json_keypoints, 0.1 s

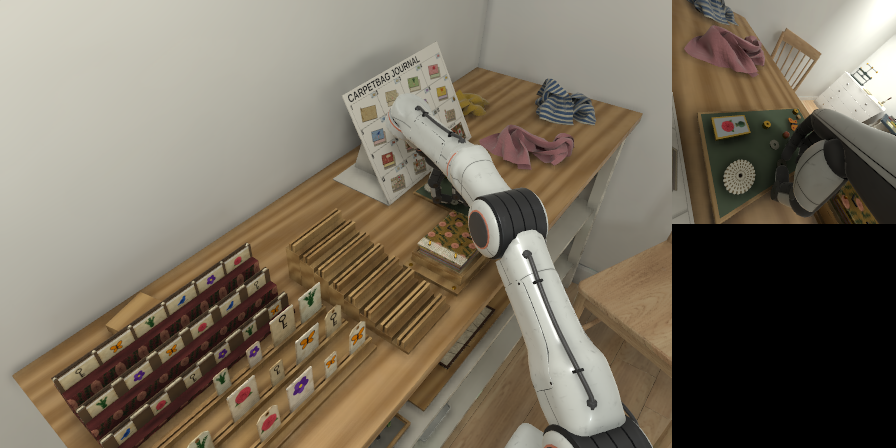R 572 -484 811, 0 0 -100, -80 -61 0, 2, tips 24 48 155, 26 82 157, 9 61 97, -14 57 88, -30 57 78. Base. Camera 92 474 1634, 52 -56 -65, -75 -66 -3
{"arm": {"points": [572.6, -484.1, 931.1, 581.3, -477.0, 811.1, 563.6, -490.4, 811.1], "thumb": [24.5, 48.4, 154.9], "index": [25.8, 82.5, 156.7], "middle": [9.2, 61.4, 97.4], "ring": [-13.6, 57.2, 87.6], "little": [-29.5, 56.8, 78.4]}, "base": [0.0, 0.0, 0.000]}

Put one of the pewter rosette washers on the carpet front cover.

{"arm": {"points": [572.9, -484.4, 941.3, 580.7, -477.8, 821.3, 564.8, -489.9, 821.3], "thumb": [24.5, 51.9, 153.8], "index": [26.5, 78.7, 154.7], "middle": [9.1, 61.3, 95.3], "ring": [-14.2, 57.7, 85.1], "little": [-29.2, 57.2, 76.8]}, "base": [0.1, 0.0, 0.000]}
